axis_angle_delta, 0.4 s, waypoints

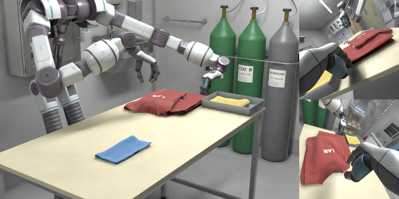R 571 54 202, 0 0 -100, 58 82 0, 32, tips 21 32 153, 30 84 155, 6 84 154. L 681 506 30, 2 -42 -91, -4 90 -42, 5, tips 21 -45 153, 30 -71 155, 6 -70 154. Base. Camera 1875 -1728 764, -56 78 -29, 81 58 0

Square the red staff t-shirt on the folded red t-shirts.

right position: 0.0 0.0 0.0; gripper: 3.2; thumb: 0.0 0.0 0.0; index: 0.0 0.0 0.0; middle: 0.0 -0.1 0.1
left position: -0.4 -0.8 -0.2; rotation: 0.78 0.39 -0.50 0.2; gripper: 0.6; thumb: 0.0 0.0 0.0; index: 0.0 0.0 0.0; middle: 0.0 -0.3 0.1
base: 0.0 0.0 0.0
